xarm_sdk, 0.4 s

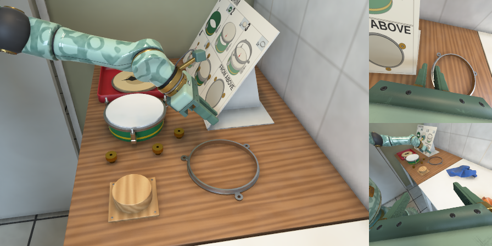R 361 -187 276, 35 81 -47, 94 -34 11, 110. L 629 434 73, 71 0 -71, 4 -100 4, 18. Base. Camera 570 -142 504, -1 79 -62, 100 2 0
right.set_servo_cartesian([360.9, -186.6, 275.9, 166.8, -61.1, 81.8])
right.set_gripper_position(850)
left.set_servo_cartesian([628.7, 434.1, 73.3, 177.1, -44.9, 4.3])
left.set_gripper_position(138)
base.move(0.0, 0.0, 0.0)

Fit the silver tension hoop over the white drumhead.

right.set_servo_cartesian([360.7, -186.6, 276.0, 166.8, -61.2, 81.9])
left.set_servo_cartesian([643.3, 415.0, 67.5, 181.0, -43.1, -2.2])
